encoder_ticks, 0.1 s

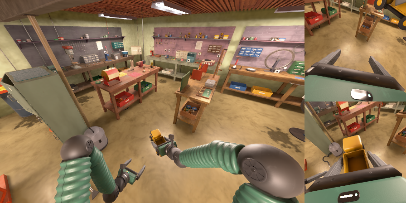R joints 24 26 39 135 -3 -29 162, 554 -49 1214, 74 34 -57, 42 -91 0, 88. L joints 16 52 13 146 -21 -66 160, 466 112 1065, 74 -34 -58, -41 -91 1, 105. Torso joints 856. Base. Head 0 35. Camera 126 1 1860, 82 0 -58, 0 -100 0
2323,2338,2489,3590,2017,1717,3891,88,2233,2645,2200,3709,1809,1294,3872,105,856,0,0,2048,2048,2445

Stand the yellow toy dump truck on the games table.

2326,2334,2492,3595,2016,1714,3894,80,2233,2645,2200,3713,1810,1290,3870,105,856,21,2,2044,2047,2445
